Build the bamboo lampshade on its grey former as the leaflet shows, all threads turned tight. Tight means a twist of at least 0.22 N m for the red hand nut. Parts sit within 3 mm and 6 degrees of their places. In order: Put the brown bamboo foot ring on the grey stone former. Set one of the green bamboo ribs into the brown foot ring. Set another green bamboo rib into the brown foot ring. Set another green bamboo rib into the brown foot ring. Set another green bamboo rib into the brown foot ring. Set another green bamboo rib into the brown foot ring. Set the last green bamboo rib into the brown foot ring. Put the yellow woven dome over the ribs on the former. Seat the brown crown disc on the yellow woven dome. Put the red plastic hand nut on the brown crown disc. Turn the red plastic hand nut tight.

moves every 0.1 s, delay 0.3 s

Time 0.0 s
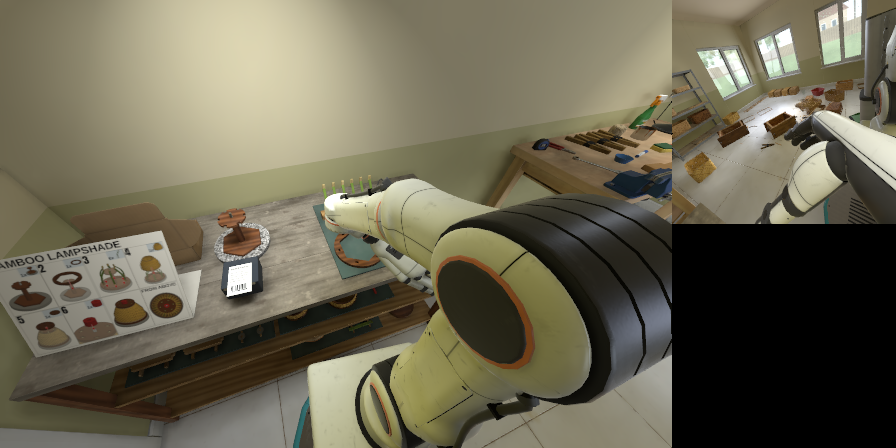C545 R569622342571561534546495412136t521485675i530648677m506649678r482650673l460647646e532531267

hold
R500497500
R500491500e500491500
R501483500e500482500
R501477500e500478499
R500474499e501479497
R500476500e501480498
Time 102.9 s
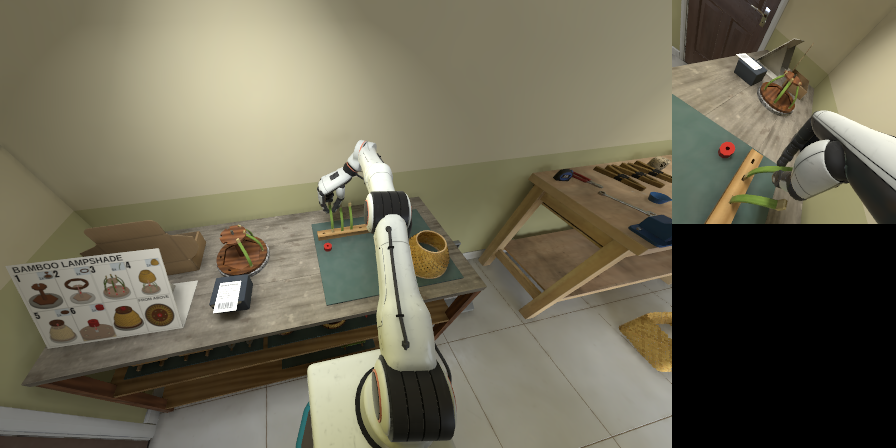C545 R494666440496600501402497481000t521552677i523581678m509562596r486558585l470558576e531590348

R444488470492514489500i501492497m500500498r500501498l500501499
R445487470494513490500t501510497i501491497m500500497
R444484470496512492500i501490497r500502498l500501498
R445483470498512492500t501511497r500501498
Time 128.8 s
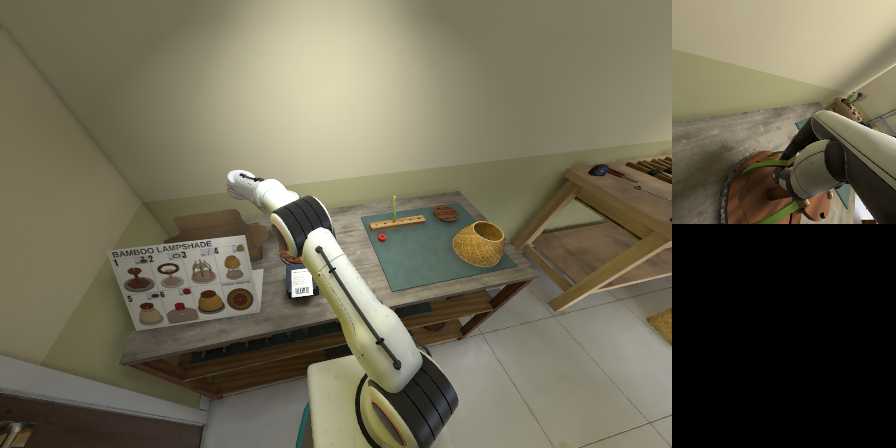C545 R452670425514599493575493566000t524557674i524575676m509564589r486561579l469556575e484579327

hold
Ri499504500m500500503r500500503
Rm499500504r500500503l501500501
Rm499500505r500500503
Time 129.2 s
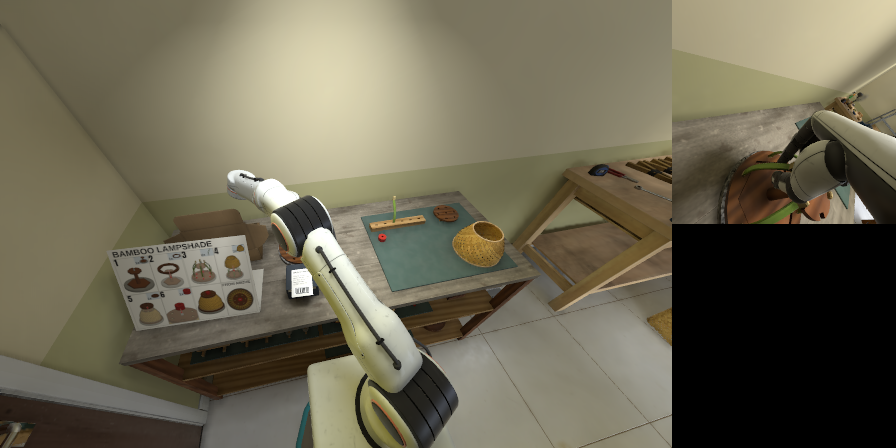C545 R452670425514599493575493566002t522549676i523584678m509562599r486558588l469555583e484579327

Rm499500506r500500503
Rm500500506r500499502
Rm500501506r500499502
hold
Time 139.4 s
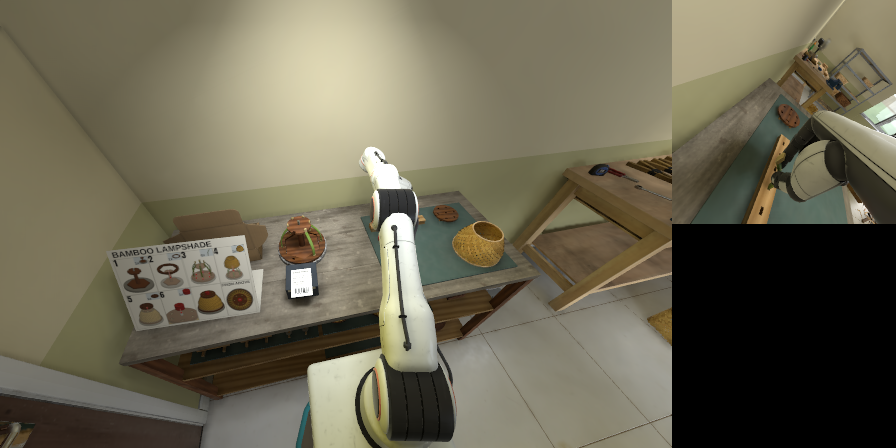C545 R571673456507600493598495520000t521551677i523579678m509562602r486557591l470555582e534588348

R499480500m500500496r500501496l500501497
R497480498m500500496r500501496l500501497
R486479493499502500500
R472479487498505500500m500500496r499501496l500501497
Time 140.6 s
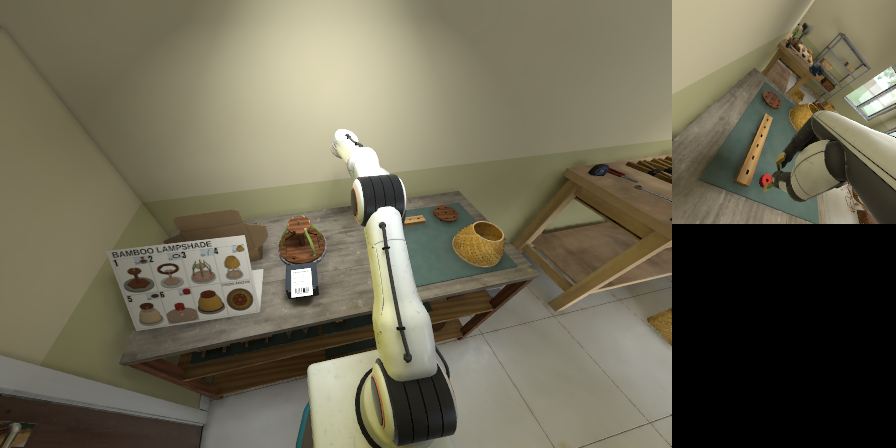C545 R538651438503599489600497502000t522551677i523579678m509564590r486560580l469560572e520572338

R451483465497507501500
R449484465498507502500
R448488466499507501500
R447490466500507501500
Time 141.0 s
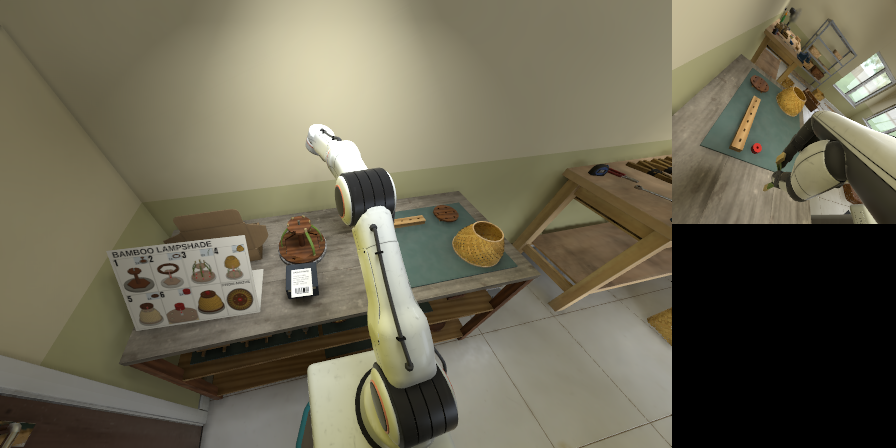C545 R518644425502599487600498493000t522551677i523579678m509564589r486560580l469560572e514566333

R446495468501506500500
R445499469502506500500
R444507471503506499500
R444512472505506498500
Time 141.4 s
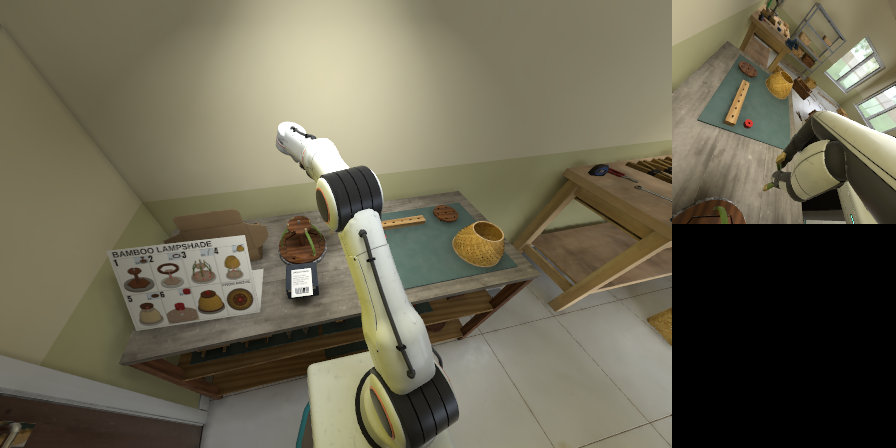C545 R495639411499599489598499483000t522551677i523579678m509564589r486560580l469560572e506562326

R446520474506505498500
R450526477506505498500
R459533483505504497500
R470537490505503498500
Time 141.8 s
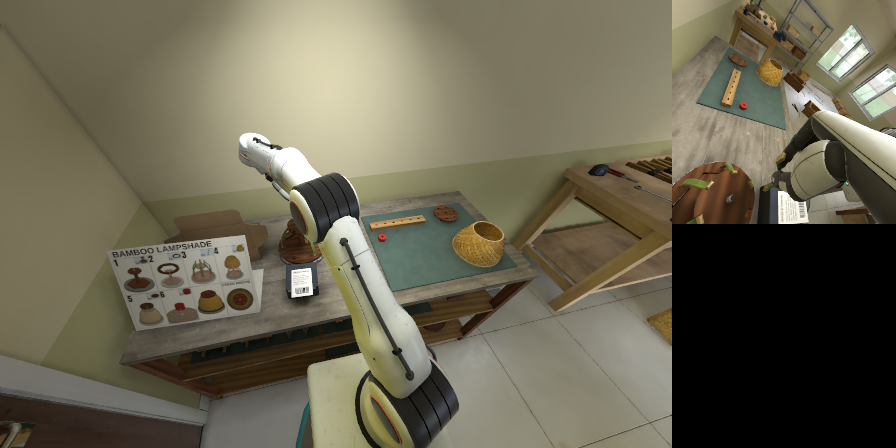C545 R471643399502600496596497474000t521551677i523579678m509564589r486560580l469560572e496563322

R486532498503501500500
R498523503
R502511503
hold
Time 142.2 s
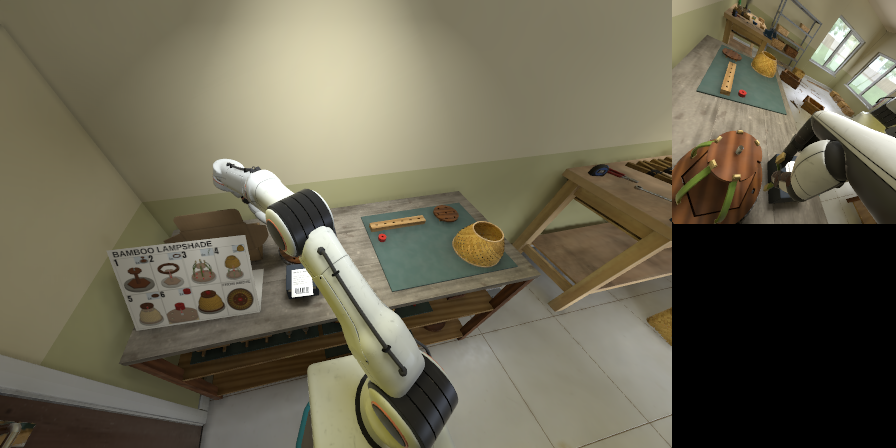C545 R455659394507600504595494468000t521551677i523579678m509564589r486560580l469560572e484573321

hold
hold
hold
Rt502510497r499501499
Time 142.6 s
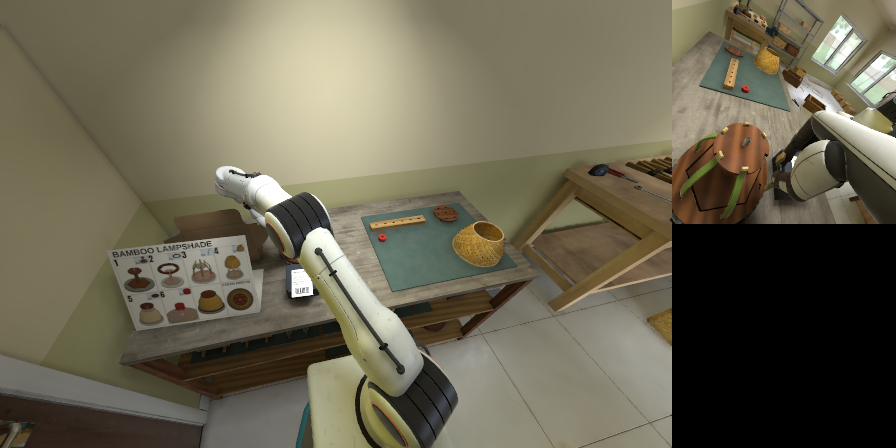C545 R455662395506600504595496469000t521551677i523579678m509564589r486560580l469560572e483574322

R502499500
R503499501
hold
hold
hold
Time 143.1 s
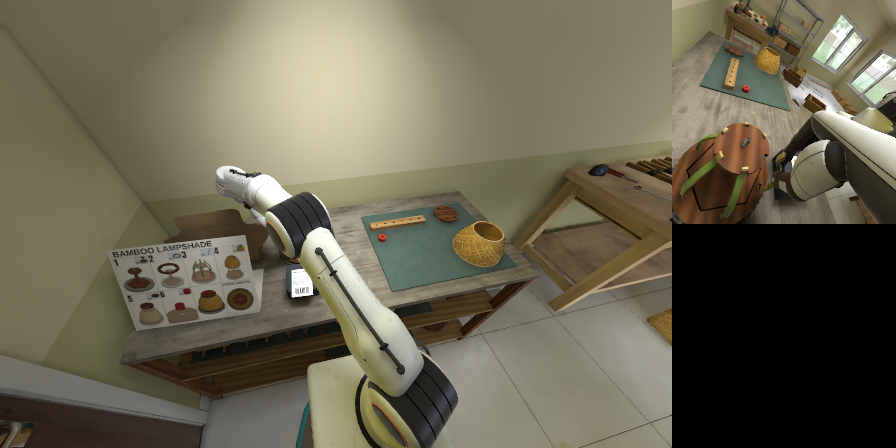C545 R455662395506600504595496469000t522551677i523579678m509564589r485561579l469560572e483574322

Rl501500502
hold
hold
Rl501499501
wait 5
R503502500501500501500
R506505502501500502500
R508505503500500503500
R507505503
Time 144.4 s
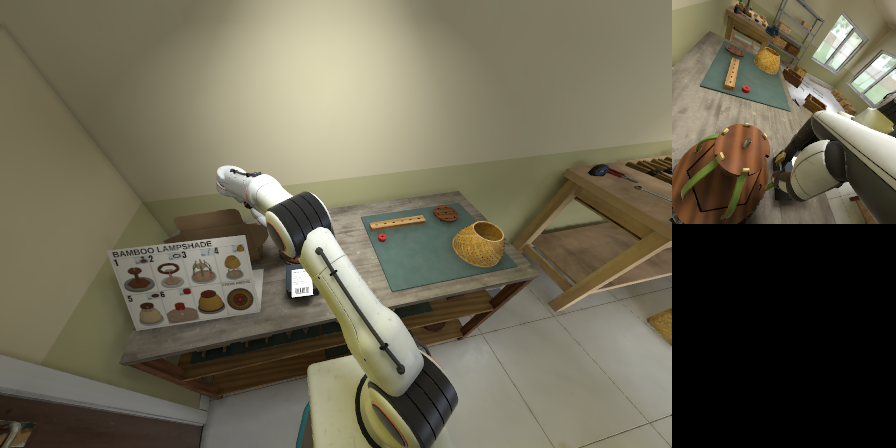C545 R455662395506600504595496469000t522551677i523579678m509564589r485561580l469559574e484574322

R504505501
R502504499
R502503498
R503502497
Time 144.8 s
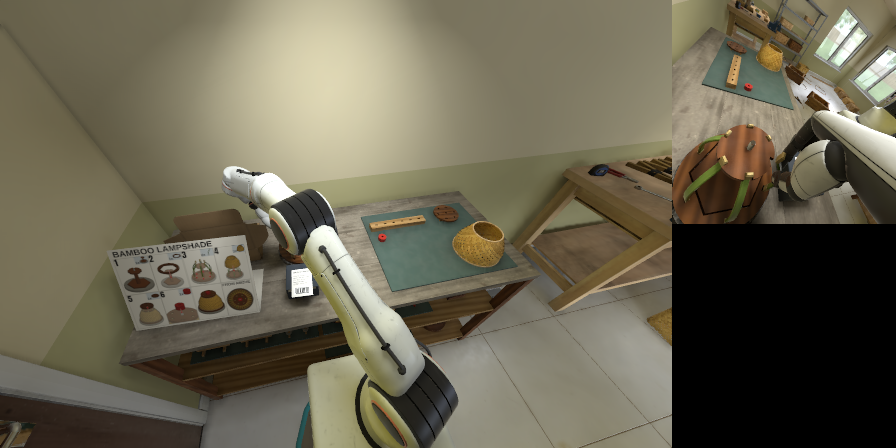C545 R457665397503600505595499469000t522551677i523579678m509564589r485561580l469559574e485572323

R502502497
R502502498500500501500
R501503499
R501502500
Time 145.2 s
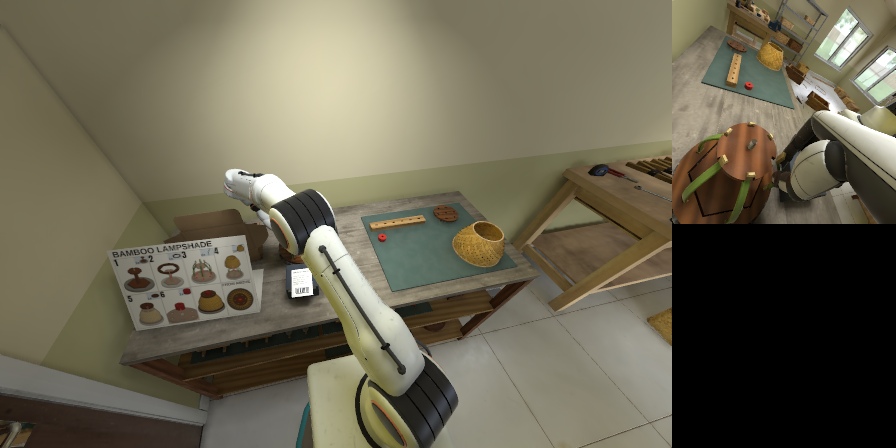C545 R458667396503600505595499469000t522551677i523579678m509564589r485561580l469559574e485572323

hold
hold
R502499499
hold
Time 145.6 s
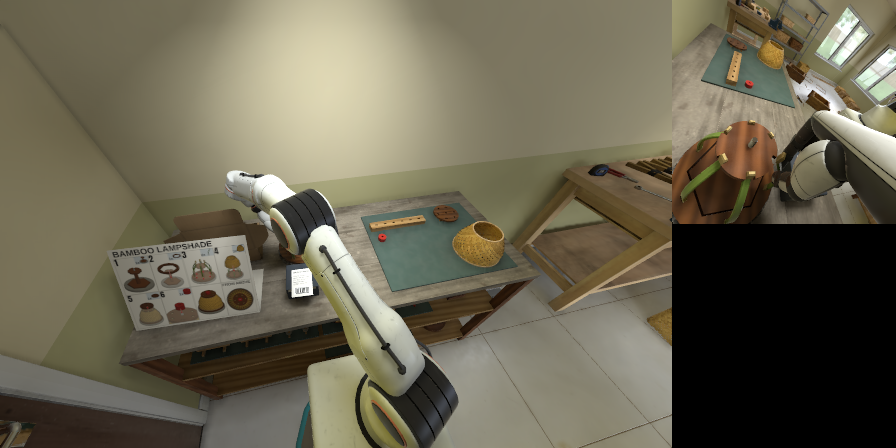C545 R458669396502600505595499469000t522551677i523579678m509564589r485561580l469559574e485573323

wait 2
R500499500
R500500500
R501501499
hold
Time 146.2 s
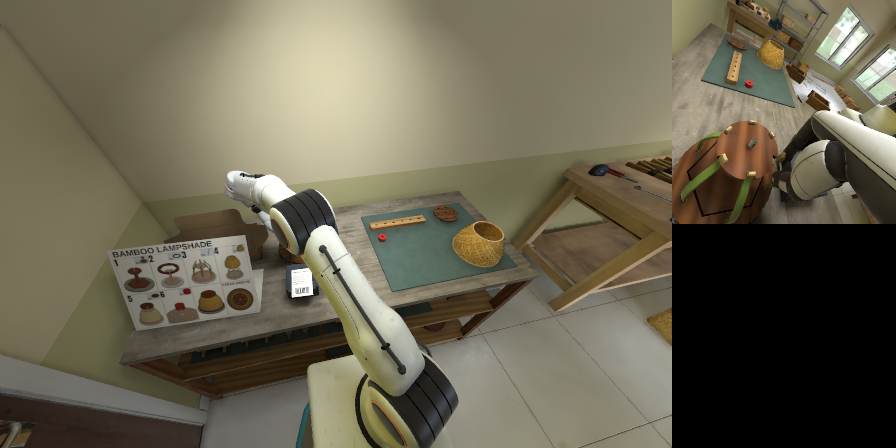C545 R458669396502600505595500469000t522551677i523579678m509564589r485561580l469559574e485573323

hold
hold
R501500500499500500500
R501501500
R502502501498500500500
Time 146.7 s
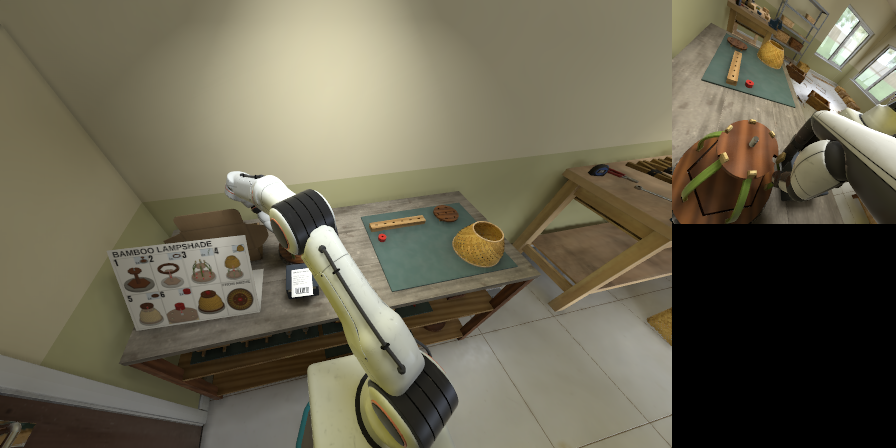C545 R458669396502600505595499469000t522551677i523579678m509564589r485561580l469559574e485573323

R502501502498500501500
R501501503498500500500
R499501503498500498500
R501501503498500499500
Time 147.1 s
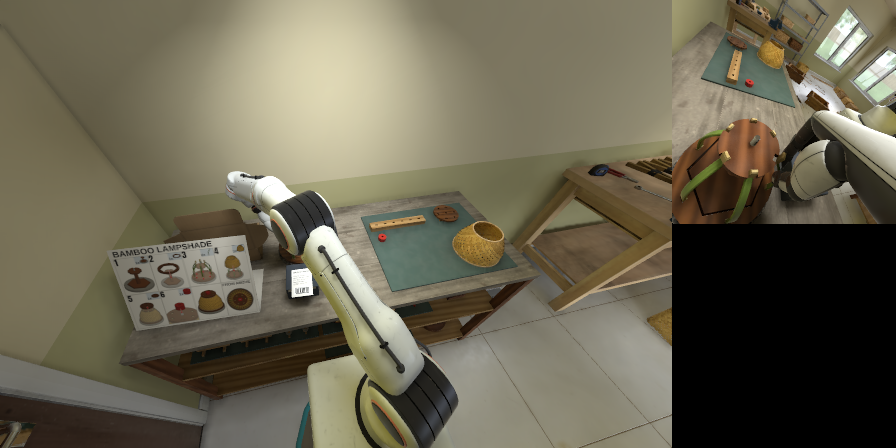C545 R458670397502600503595499469000t522551677i523579678m509564589r485561580l469559574e485575324

R504501502499500502500
hold
R503500502
R502500502500499500500
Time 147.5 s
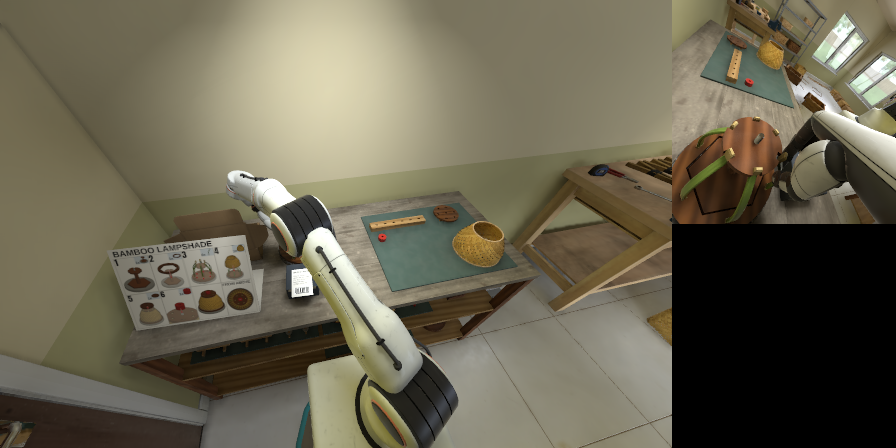C545 R457670397504600499595496469000t521552676i523580679m509564589r485561580l469559574e484578326

hold
R502500501
hold
Rt502507498i501492498l500499501
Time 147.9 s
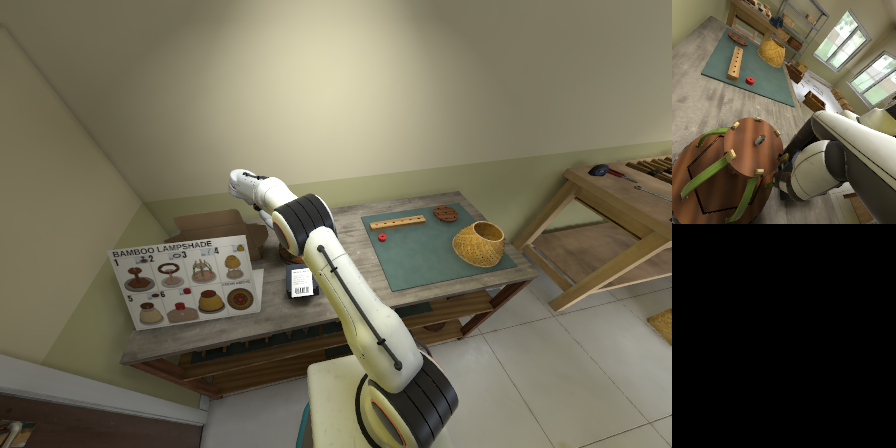C545 R458671398502600499595498469000t520551676i523580679m509564589r485561580l469559574e485578327

Rt501502499i501497499l500500501
Rt500499500i500501500l500501500
Rt500499500i500502500l501501500
Rt500499500i499503500l501500500
